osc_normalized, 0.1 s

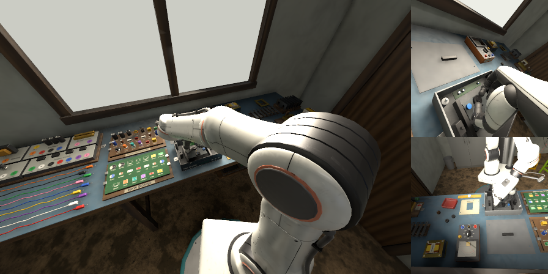R 500 257 25, 0 0 -100, 83 -57 0, 9, tips 25 44 154, 25 86 156, 9 62 102, -14 57 91, -30 56 82. Base. Head 4 45. Camera 21 164 606, 70 5 -71, 8 -100 0

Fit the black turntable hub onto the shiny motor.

[0.000, 0.000, 0.000, 0.000, 0.000, 0.000, 1.00, 0.000, 0.000, 0.000, 0.000, 0.000, 0.000, 0.000, 0.000, 0.000, 0.000, 0.008, -0.012, 0.004, 0.007, -0.007, 0.000, 0.000, 0.000, 0.000, 0.000]
